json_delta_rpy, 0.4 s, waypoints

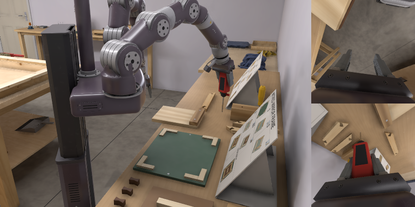R 569 162 227, 34 22 -92, -54 84 0, 46. L 200 434 67, 15 19 -97, -99 2 -15, 66. Base. Camera 35 -1044 659, 14 91 -39, 99 -16 0

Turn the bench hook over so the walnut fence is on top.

{"right": {"position": {"x": -0.6, "y": -0.9, "z": 1.9}, "rotation": {"roll": 0.1, "pitch": -0.1, "yaw": 0.0}, "grip": 0.38}, "left": {"position": {"x": 12.3, "y": -26.8, "z": -23.5}, "rotation": {"roll": -6.6, "pitch": -24.4, "yaw": -8.6}}, "base": {"forward": 0.1, "left": 0.2, "turn_left": 0.0}}
